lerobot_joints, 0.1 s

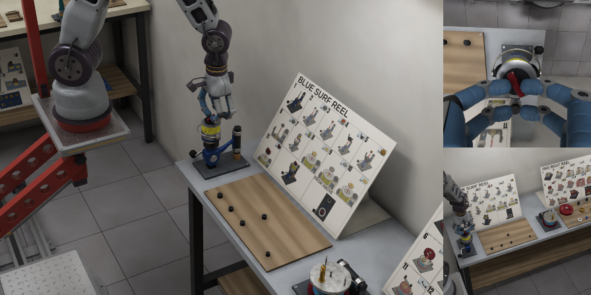R joints 35 18 131 0 31 -128, 570 -227 170, 0 0 -100, -6 100 0, 10, tips 19 -14 129, 18 12 129, -18 10 128, -18 -14 128. Torso joints 481. Base. Camera -119 -1538 1105, 39 72 -58, 88 -47 1
{"j1.pos": 35.0, "j2.pos": 18.1, "j3.pos": 131.0, "j4.pos": -0.1, "j5.pos": 31.2, "j6.pos": -128.2, "grip.pos": 8, "thumb_x.pos": 18.7, "thumb_y.pos": -14.1, "thumb_z.pos": 129.3, "index_x.pos": 18.4, "index_y.pos": 12.0, "index_z.pos": 128.6, "middle_x.pos": -18.4, "middle_y.pos": 10.5, "middle_z.pos": 128.0, "ring_x.pos": -18.4, "ring_y.pos": -14.0, "ring_z.pos": 128.3, "t1.pos": 480.8, "forward.pos": 0.0, "left.pos": 0.0, "turn_left.pos": 0.0}

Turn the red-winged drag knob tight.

{"j1.pos": 35.6, "j2.pos": 18.6, "j3.pos": 130.6, "j4.pos": 0.0, "j5.pos": 31.0, "j6.pos": -114.5, "grip.pos": 12, "thumb_x.pos": 18.7, "thumb_y.pos": -14.9, "thumb_z.pos": 130.6, "index_x.pos": 18.4, "index_y.pos": 15.7, "index_z.pos": 130.0, "middle_x.pos": -18.4, "middle_y.pos": 15.7, "middle_z.pos": 130.0, "ring_x.pos": -18.4, "ring_y.pos": -16.0, "ring_z.pos": 130.3, "t1.pos": 480.7, "forward.pos": 0.0, "left.pos": 0.0, "turn_left.pos": 0.0}
